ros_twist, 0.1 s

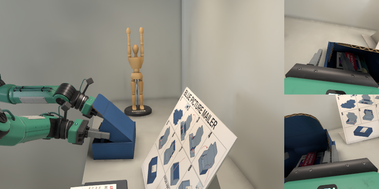R 559 34 858, 98 -3 -17, -4 -100 -1, 2. L 567 224 861, 88 -3 -47, -2 -100 2, 60. Base. Camera 686 -1003 1266, 0 97 -25, 100 -1 -3

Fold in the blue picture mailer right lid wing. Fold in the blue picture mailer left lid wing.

right_twist: {linear: {x: 0.000, y: 0.000, z: 0.000}, angular: {x: 0.00, y: 0.00, z: 0.00}}
right_gripper: {position: 0.000}
left_twist: {linear: {x: -0.141, y: 0.037, z: 0.119}, angular: {x: 0.26, y: 0.16, z: -0.35}}
left_gripper: {position: 0.060}
cmd_vel: {linear: {x: 0.000, y: 0.000}, angular: {z: 0.00}}
